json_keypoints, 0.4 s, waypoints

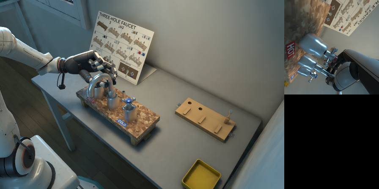R 483 9 222, -4 -100 -6, 100 -4 3, 16, tips 22 45 176, 34 83 179, 9 83 177, -14 61 79, -31 60 72. Base. Camera 86 -519 777, 54 47 -70, 66 -76 -1
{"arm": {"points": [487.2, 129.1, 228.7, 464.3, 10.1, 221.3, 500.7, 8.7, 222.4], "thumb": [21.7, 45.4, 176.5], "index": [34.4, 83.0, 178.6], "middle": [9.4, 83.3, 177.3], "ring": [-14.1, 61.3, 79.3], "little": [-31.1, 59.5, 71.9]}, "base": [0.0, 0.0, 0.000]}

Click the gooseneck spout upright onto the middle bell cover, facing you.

{"arm": {"points": [486.3, 129.0, 221.2, 470.6, 9.7, 214.3, 492.3, 8.8, 214.8], "thumb": [26.5, 82.4, 161.5], "index": [29.9, 63.6, 170.4], "middle": [8.1, 67.9, 169.8], "ring": [-14.3, 61.6, 79.0], "little": [-30.5, 59.5, 71.9]}, "base": [-0.1, 0.0, 0.000]}
